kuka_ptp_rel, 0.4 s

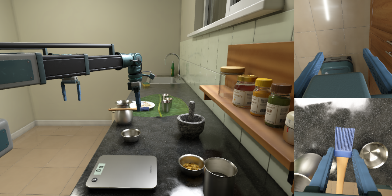R joints 35 132 150 -4 -87 -126, 611 -582 1027, 0 -9 -100, -100 -1 0, 35. L joints -24 199 206 0 -90 24, 790 -153 1027, 0 0 -100, 0 -100 0, 80. Torso joints 777. Camera -254 -670 1313, 96 5 -26, 5 -100 -2

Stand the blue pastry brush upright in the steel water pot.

R: PTP_REL {A1 -0.71, A2 -5.3, A3 -5.4, A4 -3.51, A5 3.81, A6 1.10}
R: GRIP(25.6)
